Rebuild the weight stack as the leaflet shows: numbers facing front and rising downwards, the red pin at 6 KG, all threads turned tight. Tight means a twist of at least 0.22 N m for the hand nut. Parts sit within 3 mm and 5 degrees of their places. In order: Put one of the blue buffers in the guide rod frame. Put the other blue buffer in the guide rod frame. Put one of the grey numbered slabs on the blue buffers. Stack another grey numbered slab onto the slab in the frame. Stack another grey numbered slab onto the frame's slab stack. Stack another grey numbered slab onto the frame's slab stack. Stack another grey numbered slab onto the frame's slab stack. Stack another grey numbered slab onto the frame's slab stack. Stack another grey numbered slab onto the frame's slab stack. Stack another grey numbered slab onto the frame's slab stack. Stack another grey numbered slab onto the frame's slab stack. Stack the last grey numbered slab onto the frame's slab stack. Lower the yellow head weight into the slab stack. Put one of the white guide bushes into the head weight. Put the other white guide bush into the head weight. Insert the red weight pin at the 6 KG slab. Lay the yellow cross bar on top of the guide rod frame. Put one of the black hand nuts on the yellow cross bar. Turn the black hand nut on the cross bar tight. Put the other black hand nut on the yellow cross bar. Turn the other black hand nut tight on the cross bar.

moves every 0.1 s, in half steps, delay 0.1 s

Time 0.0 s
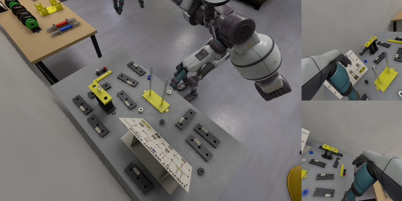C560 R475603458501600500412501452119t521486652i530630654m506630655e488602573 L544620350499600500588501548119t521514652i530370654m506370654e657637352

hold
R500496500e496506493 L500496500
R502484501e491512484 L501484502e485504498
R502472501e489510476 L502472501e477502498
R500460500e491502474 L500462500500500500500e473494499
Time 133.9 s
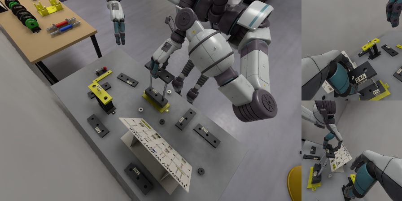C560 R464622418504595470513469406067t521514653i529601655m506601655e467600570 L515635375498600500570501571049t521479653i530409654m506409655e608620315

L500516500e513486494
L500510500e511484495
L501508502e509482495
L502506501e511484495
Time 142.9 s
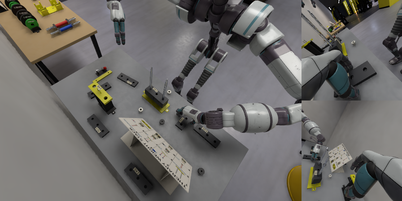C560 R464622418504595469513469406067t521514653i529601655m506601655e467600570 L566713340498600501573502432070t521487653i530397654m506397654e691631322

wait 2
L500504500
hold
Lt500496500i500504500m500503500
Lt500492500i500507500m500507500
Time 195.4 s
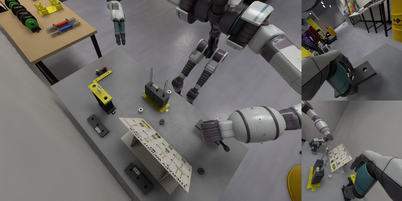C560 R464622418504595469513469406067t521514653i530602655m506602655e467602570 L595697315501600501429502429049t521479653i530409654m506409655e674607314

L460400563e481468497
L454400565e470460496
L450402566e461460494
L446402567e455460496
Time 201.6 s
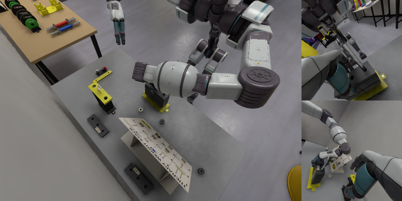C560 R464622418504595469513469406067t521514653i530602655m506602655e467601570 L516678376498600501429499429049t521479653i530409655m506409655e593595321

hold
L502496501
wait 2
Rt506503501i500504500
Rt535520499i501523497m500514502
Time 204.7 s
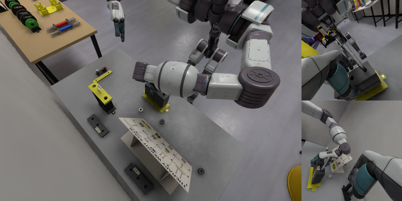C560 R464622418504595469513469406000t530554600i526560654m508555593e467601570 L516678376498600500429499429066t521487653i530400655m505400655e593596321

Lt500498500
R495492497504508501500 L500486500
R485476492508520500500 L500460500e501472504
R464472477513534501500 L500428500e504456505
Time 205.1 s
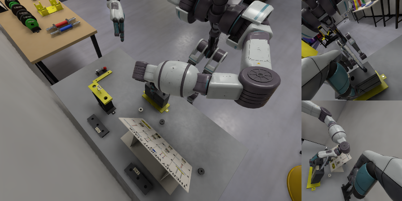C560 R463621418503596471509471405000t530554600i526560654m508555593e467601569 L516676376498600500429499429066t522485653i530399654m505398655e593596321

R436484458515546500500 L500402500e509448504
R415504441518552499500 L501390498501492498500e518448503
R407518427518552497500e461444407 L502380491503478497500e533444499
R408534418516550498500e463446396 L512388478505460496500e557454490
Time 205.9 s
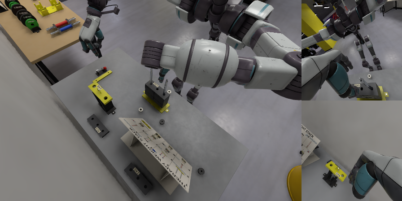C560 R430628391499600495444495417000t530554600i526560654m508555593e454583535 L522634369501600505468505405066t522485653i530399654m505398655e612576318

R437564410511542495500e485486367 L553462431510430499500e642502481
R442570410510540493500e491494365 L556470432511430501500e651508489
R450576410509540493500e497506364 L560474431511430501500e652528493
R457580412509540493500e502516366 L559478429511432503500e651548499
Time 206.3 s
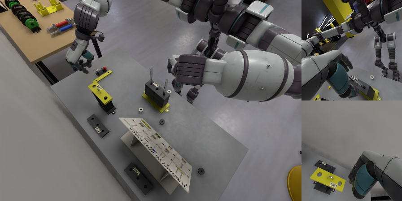C560 R418642372506600503422506438000t530554600i526560654m508555593e450580506 L533626355497599512519512403066t522485653i530399654m505398655e642575315

R462588417506538492500e507526369 L559486429512432505500e644546509
R468596422506536492500e512538374 L560490431510432506500e646534523
R473600427504534493500e516548381 L557490436508432506500e642532533
R480608437504534493500e519558391 L556492441506432507500e636538539
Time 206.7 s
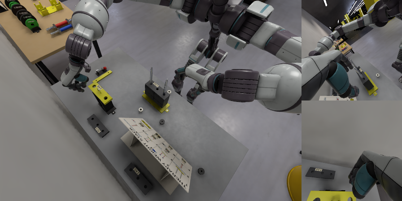C560 R411661354515599506409516463000t530554600i526560654m508555593e452585478 L546623340487598515564520426066t522485653i530399654m505398655e673583317

R485612446502530493500e522562402 L553494444505432509500e623540545
R490616457502526493500e523566419 L547498452505434509500e610550544
R492610471501522496500e520564436 L539500460505438509500e590552541
R496596485501518496500e515558458 L525502472502448508500
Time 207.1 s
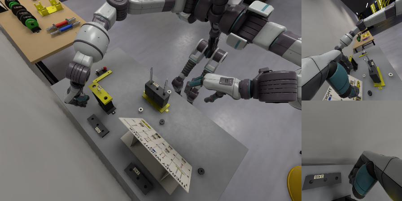C560 R408684344523597504404523483000t530554600i526560654m508555593e456599457 L556622328475596510590527466066t522485653i530399654m505398655e699592325

R496572495499512498500e509540474 L513500486500462506500
R498546499500506500500 L503500497499476504500
hold
R502506499
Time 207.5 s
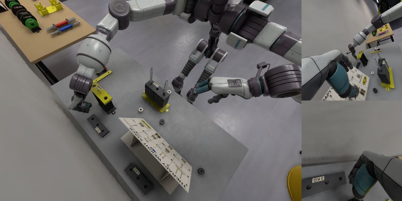C560 R408697342525597503404525491000t530554600i526560654m508555593e459608450 L558621325469595505594531490066t522485653i530399654m505398655e710598331

L502502499
hold
hold
hold
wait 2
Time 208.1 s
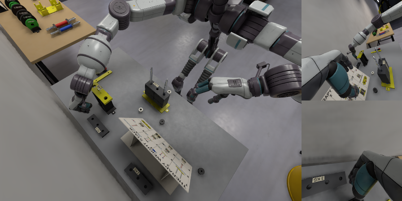C560 R408697342524597503403524491000t530554600i526560654m508555593e459608450 L559622325469595504594531489066t522485653i530399654m505398655e710598331

L499502498
hold
R499502498
hold
R500500500
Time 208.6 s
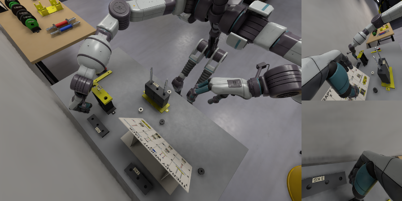C560 R408697342524597503403524491000t530554600i526560654m508555593e459608449 L559622325469595504594531489066t522485653i530399654m505398655e710598331

R502502499
R509518489
R516536477
R514550477 L499502498
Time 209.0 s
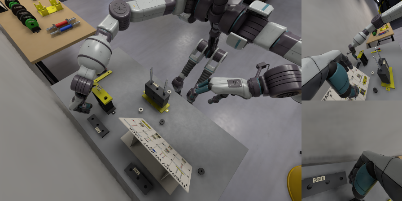C560 R409698341524597503404524491000t530554600i526560654m508555593e460609448 L559622325469595504594531489066t522485653i530399654m505398655e710598331

R510554485
R505546495
R502536499e505518495
R498526501e505510495
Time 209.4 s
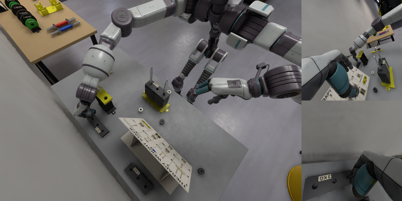C560 R411709338525597503404525491000t530554600i526560654m508555593e462616444 L558622325469595504594531489066t522485653i530399654m505398655e710599331

R500520500e503508495
R502510499
hold
R500504500
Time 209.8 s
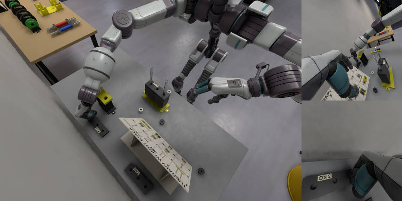C560 R411713338524597503403524491000t530554600i526559653m508555593e463618443 L559622325469595504594531489066t522485653i530399654m505398655e710599331

hold
R499504502
R486504516i500502501
R469504531
R458504543
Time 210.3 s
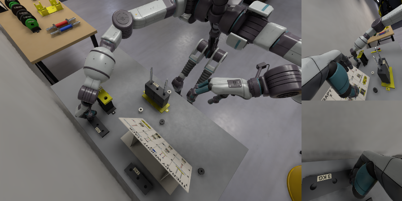C560 R410713338524597503404524490000t530554600i526557653m508555593e462618444 L559622325469595504594531489066t522485653i530399654m505398655e710599331

R453504548
R453506548500502500500i499505502e484498532
R455506546i498506502e487494529
R455504546
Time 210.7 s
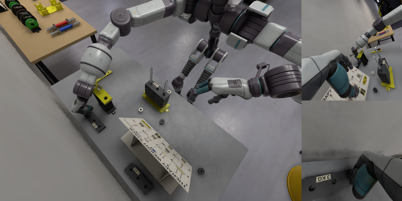C560 R402713347524597502404525491000t530553600i527556652m508555593e459618450 L559622325469595504594531489066t522485653i530399654m505398655e710599331

R455504546
R455506548i498508503
R455506546i498509503
R455508548i498510503
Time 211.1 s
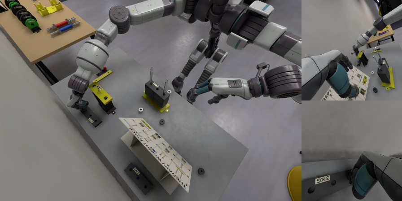C560 R394713355524597502403524491000t530554600i527556652m508555593e457618455 L559622325469595504594531489066t522485653i530399654m505398655e710599331

R455508548i498511503
R455506546e491500521
R453506546i498510503
R453506546i498511503
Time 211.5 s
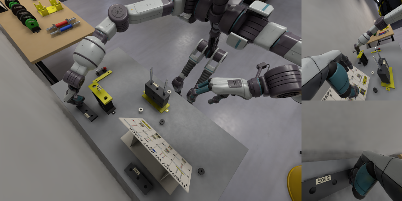C560 R385713363524597502404525491000t530553600i526558653m508555593e455619460 L559622325469595504594531489066t522485653i530399654m505398655e710599331

R453508548
R453506548
R455506548
R455506548i498510503
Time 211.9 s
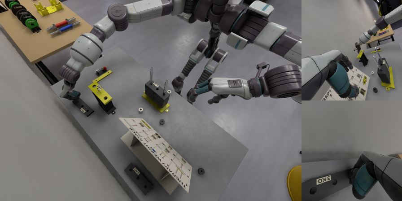C560 R376713372524597502403525491000t530554600i526559653m508555593e453620464 L559622325469595504594531489066t522485653i530399654m505398655e710599331

R455508548e495506512
R455506548e494506510
R457506545i498511503e496510509
R457506545e498510507
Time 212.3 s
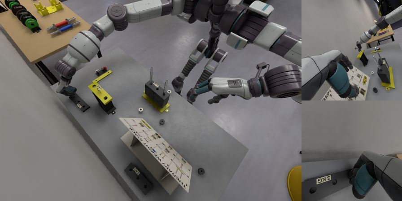C560 R368713380525597502404525491000t530554600i526559653m508555593e452621467 L559622325469595504594531489066t522485653i530399654m505398655e710599331

R463502539e497506505
R476484525i497512504e496492509
R489462511i497513503
R495436505
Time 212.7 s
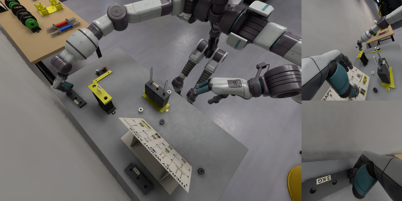C560 R361711387525597502404525491000t530554600i525562654m508555593e452622469 L559622325469595504594531489066t522485653i530399654m505398655e710599331

R501426502i501494498
R502434499i501493498
R502456499i501495499
R498478501
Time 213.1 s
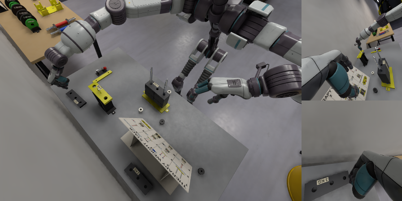C560 R361698388524597502403524491000t530554600i526561654m508555593e450614473 L558622325469595504594531489066t522485653i530399654m505398655e710599331

hold
hold
hold
hold
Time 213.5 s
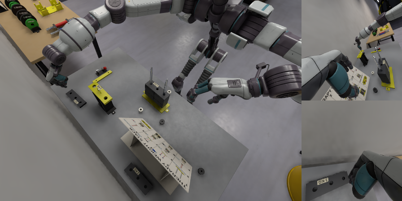C560 R360695388524597502403524491000t530554600i526560654m508555593e450613473 L558622325469595504594531489066t522485653i530399654m505398655e710599331

Rt499501509i499510503m500500505
Rt497492533i499532505m499506527
Rt494464551i501552503m497534553
Rt493435540i503552498m497565552
Rt495442518i505535496m499560530
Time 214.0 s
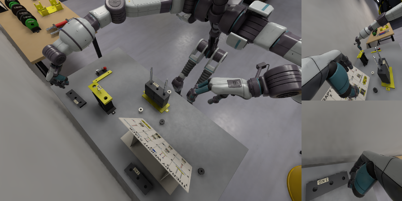C560 R360695388524597502403524491009t527546634i525589659m507562624e450613473 L558622325469595504594531489066t522485653i530399654m505398655e710599331

Rt498468501i504522495m501542508
Rt499488497m501519500
Rt500495499m500509500
Ri500503499
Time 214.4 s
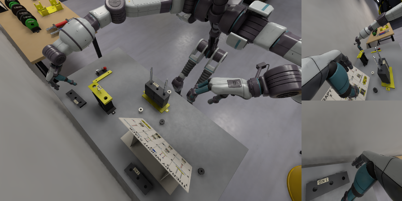C560 R360695388524597502403524491118t522489652i530627655m506627655e450613473 L559622325469595504594531489066t522485653i530399654m505398655e710599331

Rt500499500
hold
R501496498501494502500t500509502i500497501m500497500 L495494495
R505486495500482506500t500512502i500493501m500493500e496480522 L486484487
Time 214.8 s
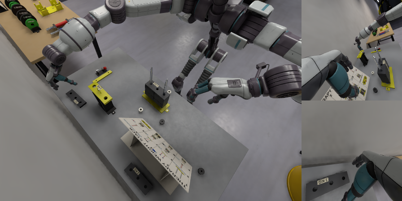C560 R360695388524597503403524491119t522486652i530630654m506630655e450613473 L558622325469595504594531489066t522485653i530399654m505398655e710599331

R510486491498468509500t500514501i500490501m500490500 L472482473
R515492487496454514500t499511500i500490500m500489500 L454490455
R518508482494446516500t499509500i500491500m500489500 L443502443
R519516478492444517500t500509500i500490500m500489500 L440508440e440476471
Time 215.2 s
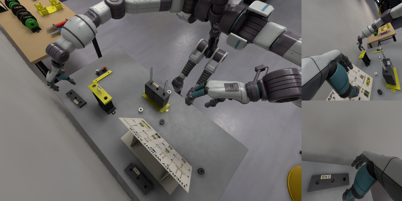C560 R363692386514599506408515464094t521503654i530617655m506618655e449610480 L551619318469595505594531489066t522485653i530399654m505398655e704595327

R519524480489444513500t500504500i500490500m500490500 L448512448e448478477
R518528484487448512500t500503500i500491500m500495500 L464514462
R514526490488458510500t500502500i500496500m500495500 L481510478
R509526495491470507500i500497500m500496500e499526517 L493504491
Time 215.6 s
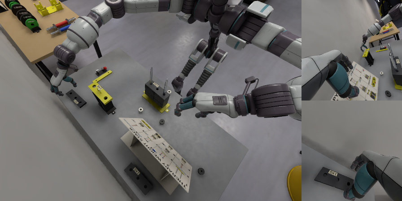C560 R366698382501600503428503431077t521509654i530605655m506608655e447614490 L541622308470595505595531489066t522485653i530399654m505398655e693591322

R502518499493482504500t500502500e498514509 L499500498498498501500
R500510500496492501500t500503500m500498500
Rt500506500i500496500m500498500 L500500500
R501500498t500499500i500499500m500499500
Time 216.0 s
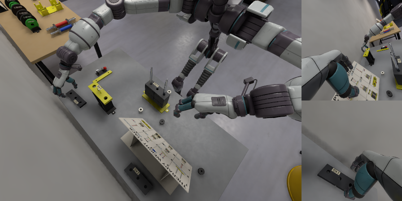C560 R366701381499600499436498423071t521512654i530603655m506604655e447617493 L541622307469595504595531490066t522485653i530399654m505398655e692591322

Rt500500499
Rt500499500i500502500
hold
hold
R515512487
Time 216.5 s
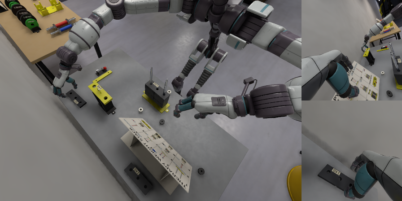C560 R367701381499600499436499423070t521513654i530603655m506603655e447618493 L541622307469595504595531490066t522485653i530399654m505398655e692591322

R528526475
R528540475
R518546484
R510546493
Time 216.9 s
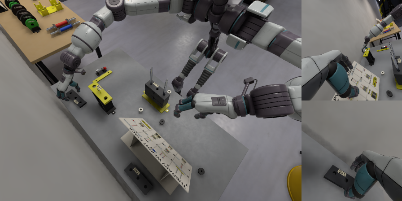C560 R371707377499600499436499423070t521513654i530603655m506603655e447619491 L541622307469595504595531490066t522485653i530399654m505398655e692591322

R503538497
R500528500
R500520500
R500510500
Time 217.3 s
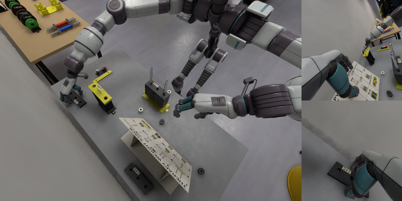C560 R372714376499600499436499423070t521513654i530603655m506603655e448624489 L541622307469595504595531490066t522485653i530399654m505398655e692591322

hold
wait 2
Rt500503500i500497500m500496500
Rt500506500i500493500m500493500
Rt500510500i500490500m500490500
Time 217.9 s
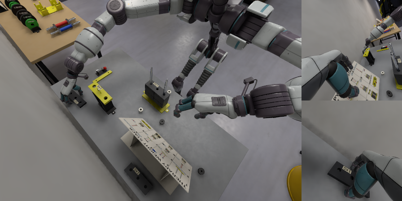C560 R372715376499600499436499423069t521513654i530603655m506602655e448624488 L541622307469595504595531490066t522485653i530399654m505398655e692591322

Rt500511500i500489500m500489500
Rt501511500i500489500m500489500
Rt501505500i500500499m500501500
Rt501513498i500492498m500497498
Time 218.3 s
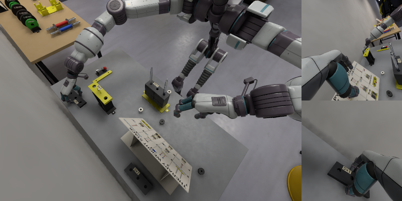C560 R372714376499600499436499423052t521520654i530592655m506592655e448624488 L541622307469595504595531490066t522485653i530399654m505398655e692591322

Rt502527494i500484496m500492496
Rt503536490i500476494m500486496
hold
Rt503536490i499474494m500485496
R500500500
R500498500i499475494e501488502
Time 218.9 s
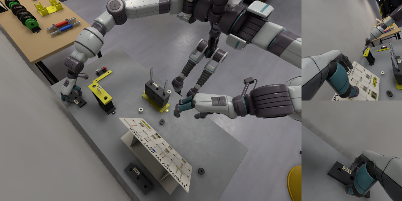C560 R372715376499600499436499423050t521522653i530592654m506592654e448624488 L541622307469595504595531490066t522485653i530399654m505398655e692591322

R498498501e500490500
R498494501
R498490501
R500478500
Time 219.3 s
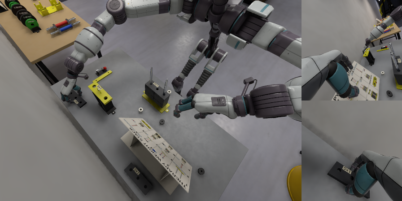C560 R372715376499600499436499423050t521522653i529591654m505592654e448623488 L541622307469595504595531490066t522485653i530399654m505398655e692591322

R500460500
R500448500
R502442499
R504458499
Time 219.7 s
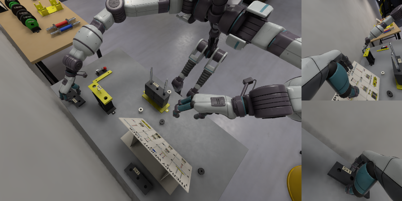C560 R372709376499600499436499423050t521522653i529591654m505592654e447621490 L540622307469595504595531490066t522485653i530399654m505398655e692591322

R502476499
hold
hold
hold
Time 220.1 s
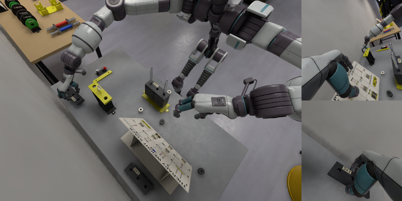C560 R372705376499600499436499423050t521522653i529591654m505592654e447619491 L541622307469595504595531490066t522485653i530399654m505398655e692591322

hold
hold
R502488501
hold
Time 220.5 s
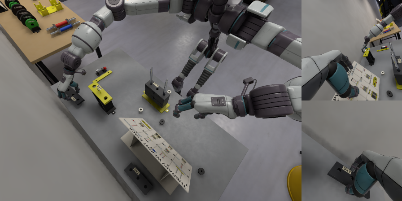C560 R372705376499600499436499423050t521522653i529591654m505592654e447619491 L541622307469595504595531490066t522485653i530399654m505398655e692591322

R502490501
hold
hold
R502466499500496500500
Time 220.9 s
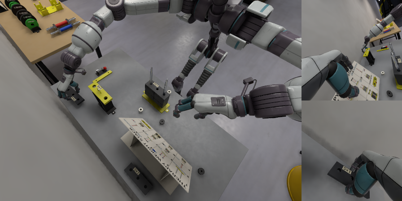C560 R372704376499600499436499423050t521522653i529591654m505592654e447619491 L541622307469595504595531490066t522485653i530399654m505398655e692591322

R504436499500490500500e496474507
R508402500500482500500e496462516
R516382500500476500500e498458521
R524372497500470500500e497460519
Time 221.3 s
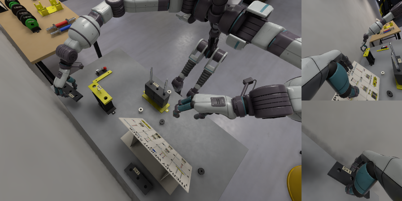C560 R373691376499600499444499417050t521522653i529591654m505592654e447614494 L540622307469595504595531490066t522485653i530399654m505398655e692591322

R532370495500466500500e499462517
R546376493501460498500e501466512
R556376491501454498500t502537490m501486496e501468502
R570386491501448498500e502470501
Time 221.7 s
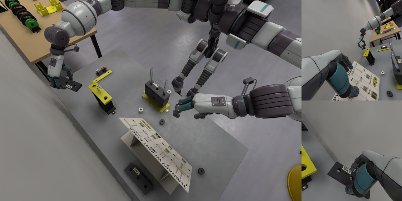C560 R381665375499600499468498405050t521522653i529591654m505592654e446607498 L541622307469595504595531490066t522485653i530399654m505398655e692590322

R582396489502444499500e500476492
R591402485502440499500e505478488
R601414484501436498500e504480478
R609426482501434498500e505480472
